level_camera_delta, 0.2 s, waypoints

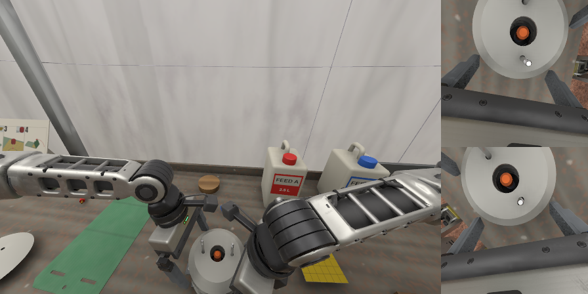R 40 378 144, -26 95 16, 50 0 87, 110. L -60 379 186, 29 95 -8, -27 0 -96, 110. Base. Camera 458, 0 48 88, 100 0 0

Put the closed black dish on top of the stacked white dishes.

R500430500500500500500 L500430500500500499500 B500500500
